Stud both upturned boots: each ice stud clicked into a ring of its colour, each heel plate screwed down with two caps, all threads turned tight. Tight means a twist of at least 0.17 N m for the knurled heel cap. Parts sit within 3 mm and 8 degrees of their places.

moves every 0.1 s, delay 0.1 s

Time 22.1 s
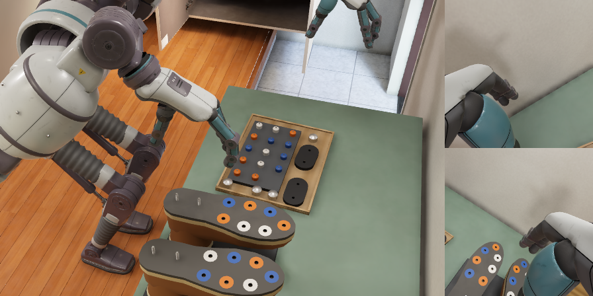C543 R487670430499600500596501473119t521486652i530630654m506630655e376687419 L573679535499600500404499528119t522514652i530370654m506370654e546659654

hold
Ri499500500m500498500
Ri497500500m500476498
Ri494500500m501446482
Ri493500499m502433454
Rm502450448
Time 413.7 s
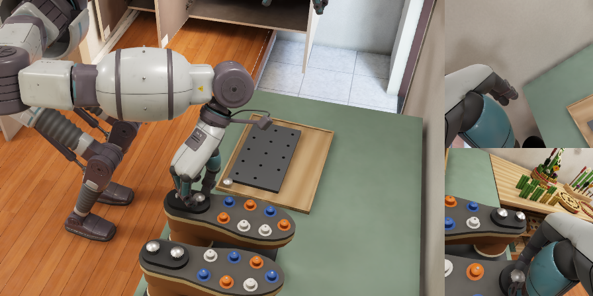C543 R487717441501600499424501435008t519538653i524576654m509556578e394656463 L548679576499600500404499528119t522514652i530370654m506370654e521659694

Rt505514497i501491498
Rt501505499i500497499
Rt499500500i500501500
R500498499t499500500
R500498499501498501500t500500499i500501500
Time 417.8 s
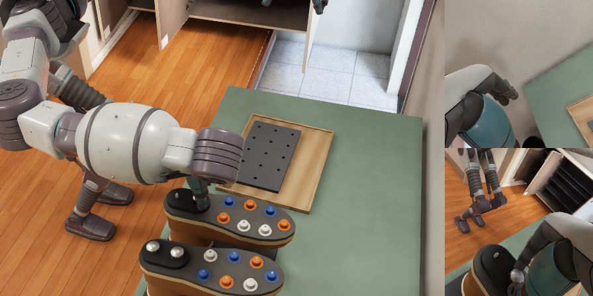C543 R488716441499600500497500600007t520538653i524576655m509554585e393676458 L548679576499600500404499528119t522514652i530370654m506370654e521659694

R500500498500550499500m500500496
R500500498500552499500
R500500498500552498500t505516496m500500496
R500500497500551498500
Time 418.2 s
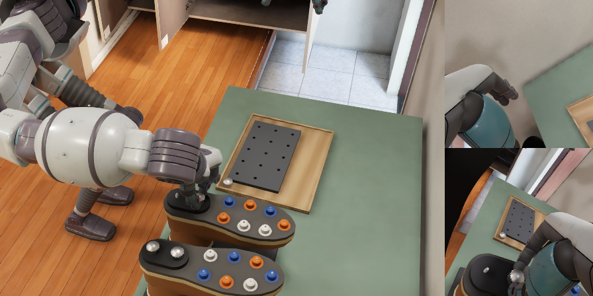C543 R488716441497600500564502577007t520538653i525576655m509554581e372681457 L548679576499600500404499528119t522514652i530370654m506370654e521659694

R500500497500548498500m500501498
R499500498500545498500
R499500498500544498500
R499500498499544498500
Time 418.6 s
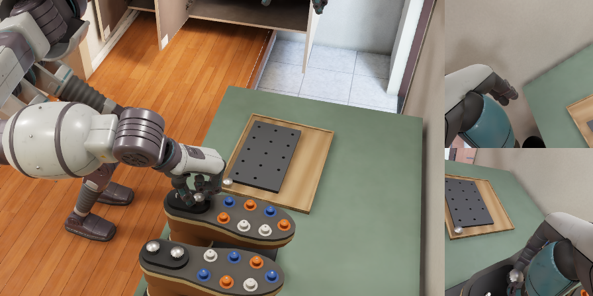C543 R488716440498600501598502520008t521538653i525576655m509555579e357687458 L548679576499600500404499528119t522514652i530370654m506370654e521659694

R499500499499543499500
R499500499499543499500
R500500499500543499500
R500500499500544499500
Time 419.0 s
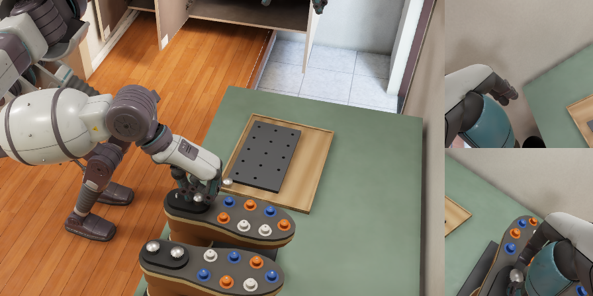C543 R488716440500600501591501458008t522537653i525576655m509555579e353689459 L548679576499600500404499528119t522514652i530370654m506370654e521659694

R499500499500546500500
R499500499500548501500
R500500499500550501500
R500500500499551501500e545484497
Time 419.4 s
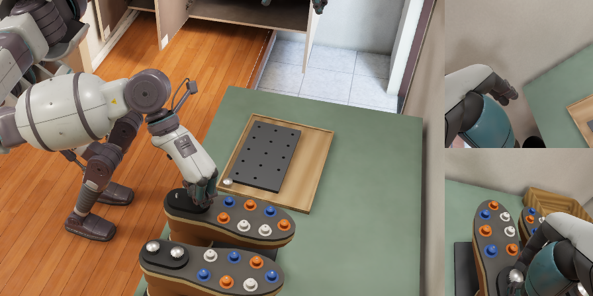C543 R487716440501600502544501410008t522537653i525575655m509555579e363685457 L548679576499600500404499528119t522514652i530370654m506370654e521659694

R500500500499552501500
R500500500500547502500e548482501 Le500500501
R500500500500534502500t504518495i501486496
R500500500500522502500e523485503
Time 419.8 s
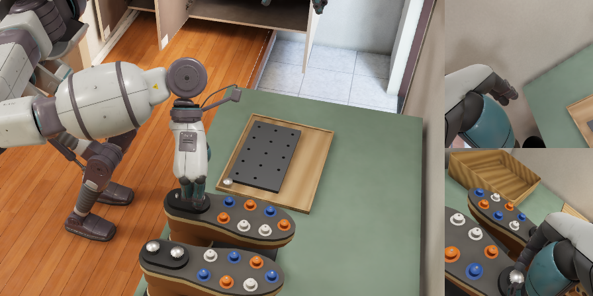C543 R487716440502600500476501403008t521536653i525574655m509555579e380679457 L548679576499600500404499528119t522514652i530370654m506370654e521659694

R500500500501516502500e517477504
R500500500501515501500e514471505
R500500500501515501500e514470506
R500500500501515501500e512473506
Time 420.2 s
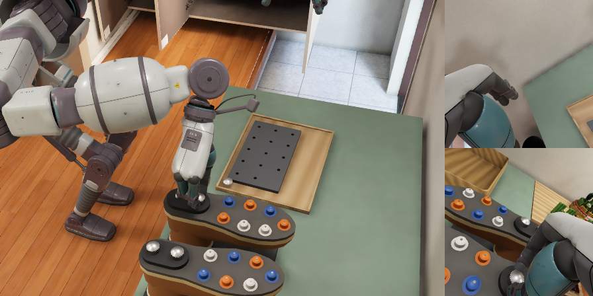C543 R487716441501600500454500411008t520536653i524575655m509555579e386669459 L548678576499600500404499528119t522514652i530370654m506370654e521659694

R500500500501519501500t506518495e517471508
R500501500501526501500e523463512
R500500500500525501500e522467512
R500500499500514500500
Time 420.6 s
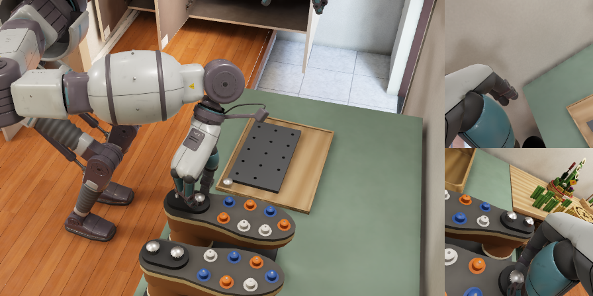C543 R487716441501600499429500430009t521536653i524575655m509555579e394656463 L548679576499600500404499528119t522514652i530370654m506370654e521659694

R500500499501505500500
hold
hold
Rt503510498i501492498
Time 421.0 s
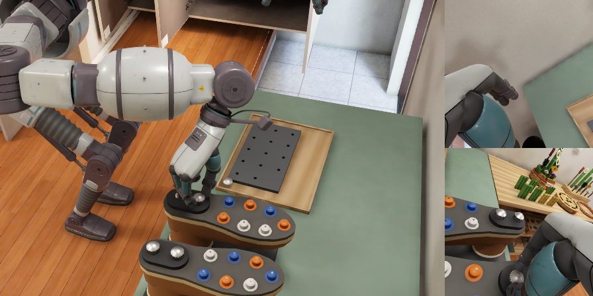C543 R487716441500600499423500436009t521536653i524575655m509555579e395655463 L548679576499600500404499528119t522514652i530370654m506370654e521659694

R501499499t500501500i500499500
Rt500499500i500501500
R500500499501497500500
R500500500501485500500t501500500i500501500e488511495
R500500500500472500500t501500500i500501500e475528489
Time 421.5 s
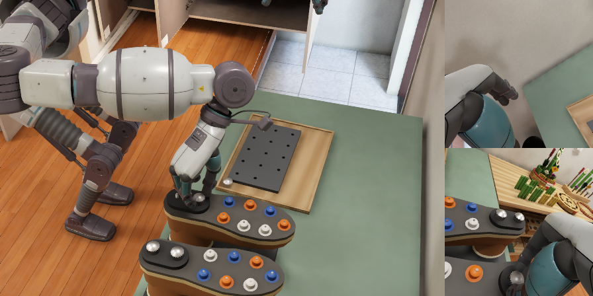C543 R487716440500600500426500433012t520533654i524576655m509555579e393657462 L548679576499600500404499528119t522514652i530370654m506370654e521659694

R500500499500459500500t501496499i500504499e466542486
R500499499500451500500t500495499i499509499m500499506e458548487
R499499499500447499500t500497499i499508499m500499505e452549490
R499498499500447499500t500500501i499504500m500498509
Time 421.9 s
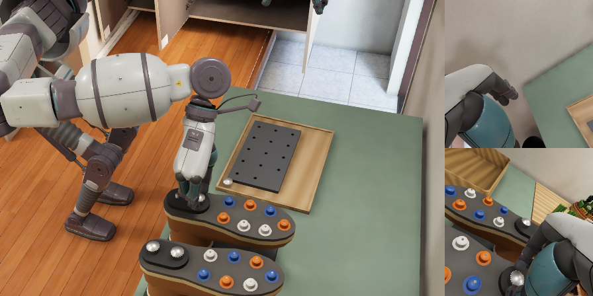C543 R487716440499600500478500402018t521530653i523583655m509555582e377675457 L548679576499600500404499528119t522514652i530370654m506370654e521659694

R499498498500446499500t500502500m500500508
R500499500500446499500t500502500m500500504
R501500500500448499500i500499500m500500503
R502500500501450498500t500501500m500500503
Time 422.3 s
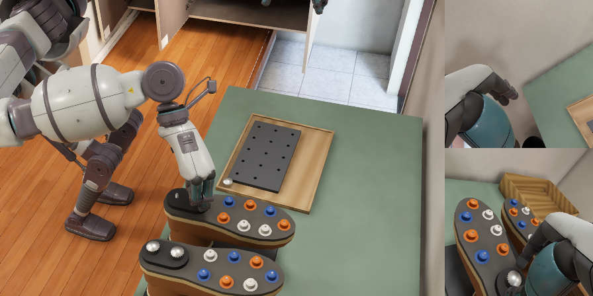C543 R487715440498600500553501415017t521531653i523585655m509554589e359685458 L548679576499600500404499528119t522514652i530370654m506370654e521659694

R501500500501453498500
R501500500501456498500
R501500500501457499500m500501501
R502500500501457500500
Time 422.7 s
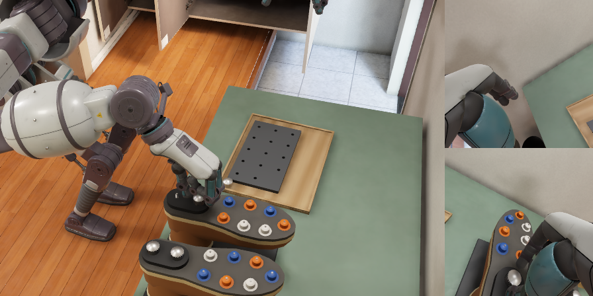C543 R487715440499600499594501466016t521532653i523584655m509554592e353688459 L548679576499600500404499528119t522514652i530370654m506370654e521659694

R502500500501457499500
R502500501502457499500
R501500501501456500500
R502500502501454501500
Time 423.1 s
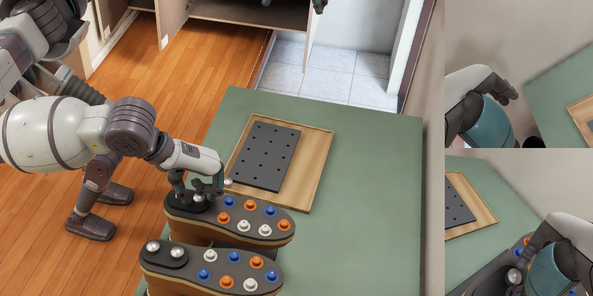C543 R488715440500600499596500528017t521532653i523584655m509554593e360686458 L548679576499600500404499528119t522514652i530370654m506370654e521659694

R502501502501452501500e544485498
R502501502501449501500
R502500502500447501500
R501501503500447501500e558484504
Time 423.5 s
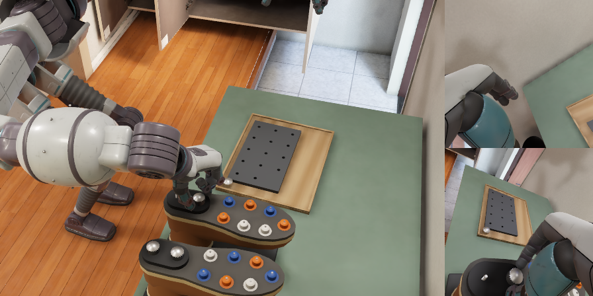C543 R488716440501600499554500584017t521532653i523584655m509554593e379681457 L548679576499600500404499528119t522514652i530370654m506370654e521659694

R501502503500447502500
R501500502500451502500t500503500i500498500e551484509
R501501502500464502500t500505500i501495500
R501500501500475502500e524479508
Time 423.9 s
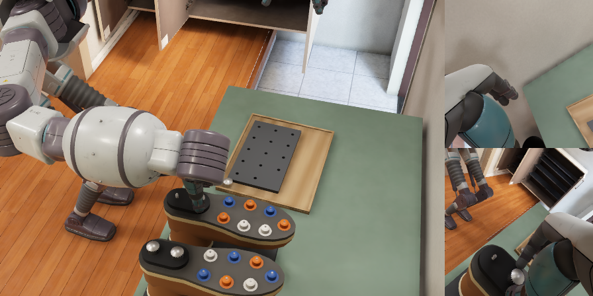C543 R488716441501600500486500599015t521533653i523583655m509554593e398675459 L548679576499600500404499528119t522514652i530370654m506370654e521659694

R500501501500480502500t500504500i501495500e517467510
R499500500499486501500t500499500i501496500e510471508
R500501500i500496500
R500501500t500501500i499500500
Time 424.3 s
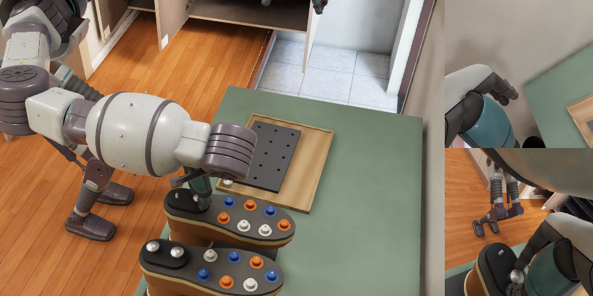C543 R488716441500600500462500592011t521535654i524578655m509554593e403666462 L548679576499600500404499528119t522514652i530370654m506370654e521659694

Rt500509498i500495498m500500499
Rt501515496i502489496m500499496
Rt502518495i503485495
Rm500500496
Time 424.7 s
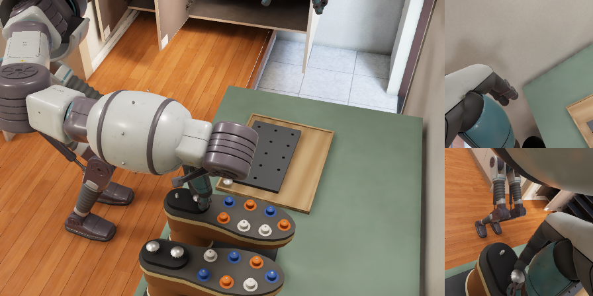C543 R488716441500600500462500593008t521537653i524577654m509554590e403666462 L548679576499600500404499528119t522514652i530370654m506370654e521659694

R500500500500510500500i502486496m500500496
R500500500500524500500m500500496e483512493
R501501499500538499500m500500496
R501501499500547499500e455525489
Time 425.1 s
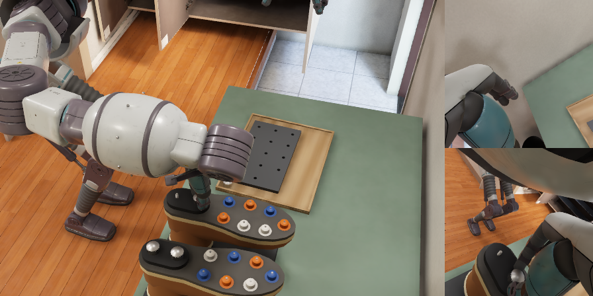C543 R488716441499600499484500599007t521538653i524576654m509554586e396669460 L548679576499600500404499528119t522514652i530370654m506370654e521659694

R501501498501552499500m500500496
R501501498501553498500e442530492
R500500498500553498500m500500496
R500500497500552498500
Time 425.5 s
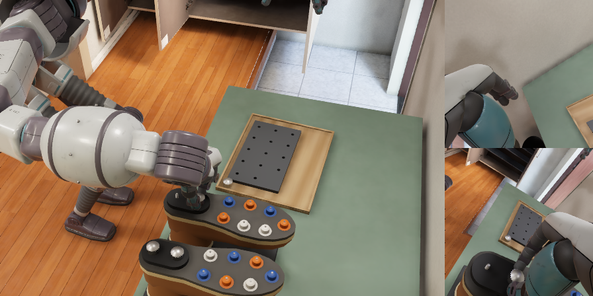C543 R488717441498600500555501583007t522538653i524576654m509554581e375680457 L548679576499600500404499528119t522514652i530370654m506370654e521659694

R500500498500550498500m500501498
R500500498500547498500
R500500498500545498500
R500500498499544499500
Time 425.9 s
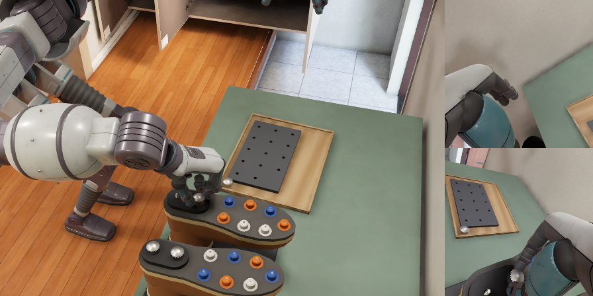C543 R488717441499600501596501527008t522538653i524576654m509555579e358687458 L548678576499600500404499528119t522514652i530370654m506370654e521659694

R500500498499543499500
R499500498499542499500
R499500498500542499500
R500500498500543500500
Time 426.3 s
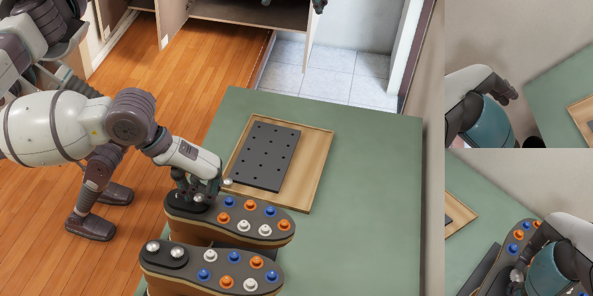C543 R488717440500600501594501466008t522537653i524576654m509555579e353689459 L548679576499600500404499528119t522514652i530370654m506370654e521659694

R500500499500545500500
R499500499499547500500
R499500499499549501500
R499500499500552502500e543482496 Le499500500
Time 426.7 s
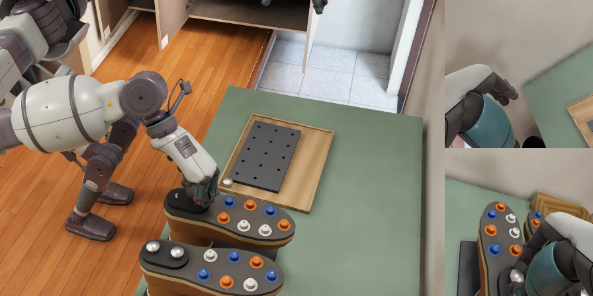C543 R487717440501600501553500415008t522537653i524576654m509555579e361686458 L548679576499600500404499528119t522514652i530370654m506370654e521659694

R499500499500553502500
R499500499499554502500
R499500500499542502500
R499500500500528502500e529487502
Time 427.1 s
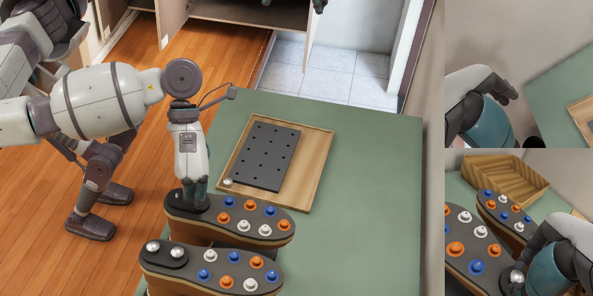C543 R487717441502600500482501402008t520537653i524575654m509555579e379680457 L548679576499600500404499528119t522514652i530370654m506370654e521659694

R499500500500520502500e521477504
R499500500500519502500e517470505
R499500500501519502500e517466507
R500500500501520502500e517466508
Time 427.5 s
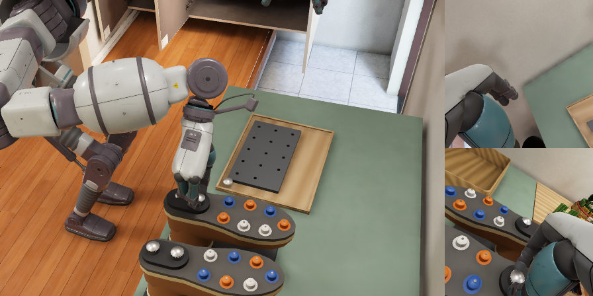C543 R487717441502600500453500412008t520537653i524575654m509555579e386669459 L548679576499600500404499528119t522514652i530370654m506370654e521659694

R499500500501525501500e521462511
R499500500500529501500e524462513
R499500500500520501500t505517495i501488496m500501500e517474510
hold
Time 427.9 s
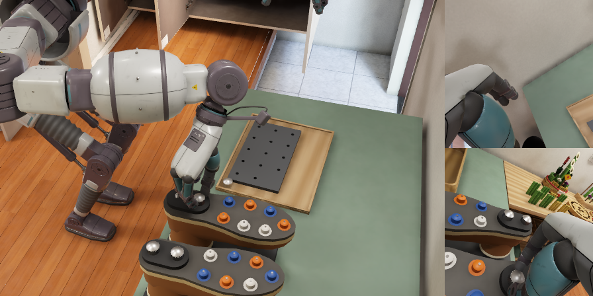C543 R487717441501600499425500434008t520537653i524575654m509555579e394655463 L548679576499600500404499528119t522514652i530370654m506370654e521659694

hold
hold
hold
Rt502509498i501494498
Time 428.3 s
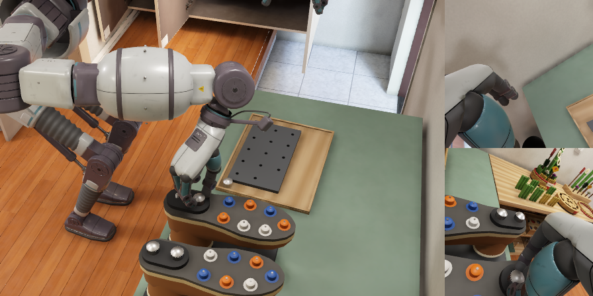C543 R487717441500600499424500435009t521536653i524575654m509556579e395655463 L548679576499600500404499528119t522514652i530370654m506370654e521659694

Rt499500500i500499500
Rt500499500i500501500
hold
Rt500500499i500501500
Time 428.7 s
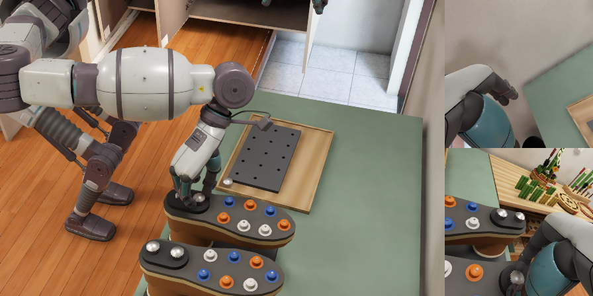C543 R487717441500600500424500435012t521533653i524576654m509556579e395655463 L548679576499600500404499528119t522514652i530370654m506370654e521659694

Ri499502500
Rt500497500i499504500
Ri499505500
hold
Rt500499500i499503500
R500500500i500502500
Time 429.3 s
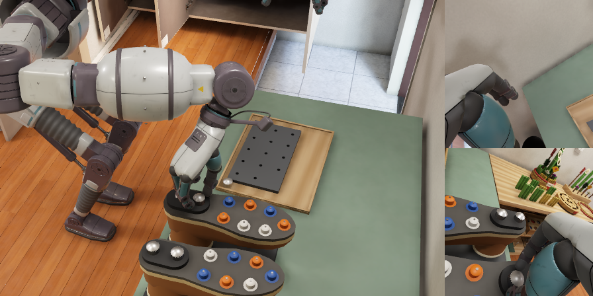C543 R487716441500600500424500435017t521531653i523582654m509556579e395655463 L548679576499600500404499528119t522514652i530370654m506370654e521659694

R500499500i500501500
Ri500499500
Rt501501500i500499500m500499505
R501499500500493500500i500501500m500498509e494506497
R501500500500479500500i500502501m500498509e484519492
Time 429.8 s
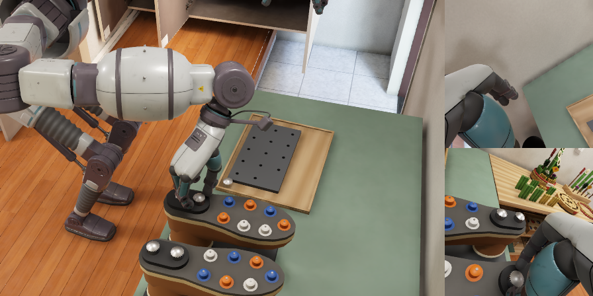C543 R487716441500600500424500435017t521531653i523581654m509555581e394656463 L548679576499600500404499528119t522514652i530370654m506370654e521659694

R500501499500465500500m500498505e470535487
R499501498500454500500m500499504e458549485
R500500498500448499500m500500503e454551488
R499499498500446499500e450546492
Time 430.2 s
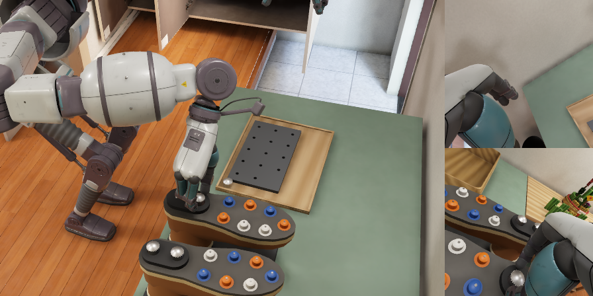C543 R487716440499600501469500405016t521532653i523584655m509553589e379673458 L548679576499600500404499528119t522514652i530370654m506370654e521659694

R499499499499450499500m499501502
R500498499499457498500
R500499500500470498500m500501502
R500499499500486498500
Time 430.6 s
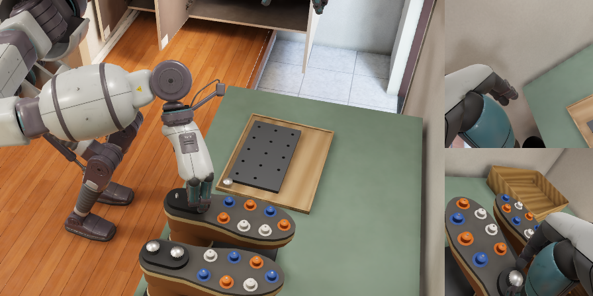C543 R487716440499600500535500406016t521532653i523584655m508554592e364683458 L548679576499600500404499528119t522514652i530370654m506370654e521659694

R501500500500496499500m500501501
hold
hold
R500501501t500503500i500496500
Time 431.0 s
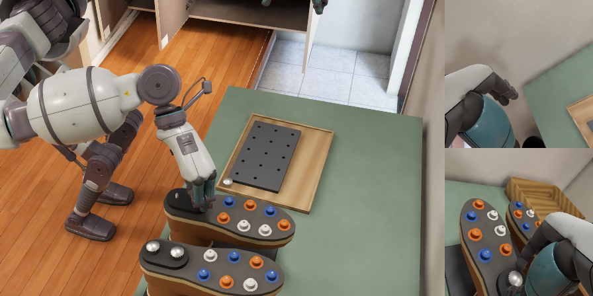C543 R487716440500600500542500409017t521532653i523584655m508554593e362684458 L548679576499600500404499528119t522514652i530370654m506370654e521659694

R500501502t500505500i500494500
hold
Rt500499500i501494500
R500501500i501494500
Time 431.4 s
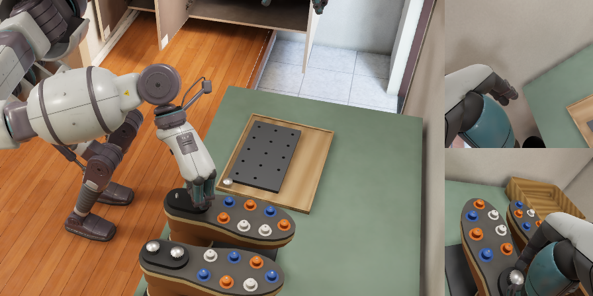C543 R487716441500600500542500409011t521535653i523578655m508554593e362684458 L548679576499600500404499528119t522514652i530370654m506370654e521659694

Rt501505499i501495499
Rt501517496i502485495m500500497
R500500500500502500500t502527492i504475490m500499496
R500500500500510500500t503529490i505472488
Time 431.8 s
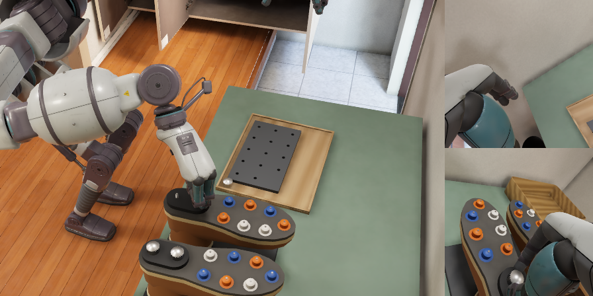C543 R487716440500600500541500409008t521536653i524575655m508554591e363684458 L548679576499600500404499528119t522514652i530370654m506370654e521659694

R500500501501520500500t503529490i505472488m500500496
R500500501500525500500m500500496
R500500501500524501500t505528491i505473489m500500496
R499499501500516501500m500500496
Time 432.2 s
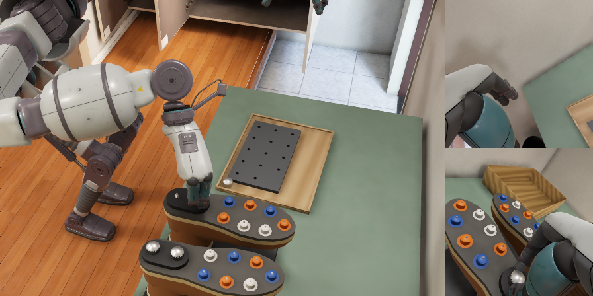C543 R488717440501600500510500401007t517537652i524575654m509554586e370681457 L548679576499600500404499528119t522514652i530370654m506370654e521659694

hold
Rt509528491m500500496
hold
R499500500500501500500m500500496
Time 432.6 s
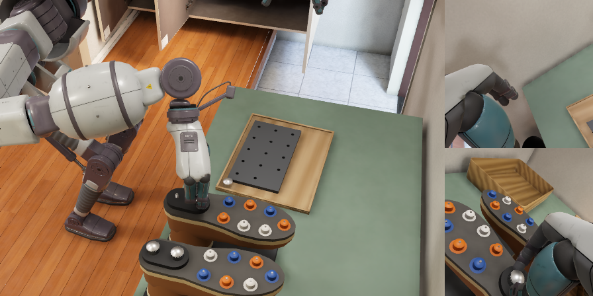C543 R487716441500600500505500400007t518537653i526575655m509554582e372680457 L548679576499600500404499528119t522514652i530370654m506370654e521659694

R499500500500510500500
R499500500500520500500t509529490m500501498
R499500501500526501500
R500500501500525501500
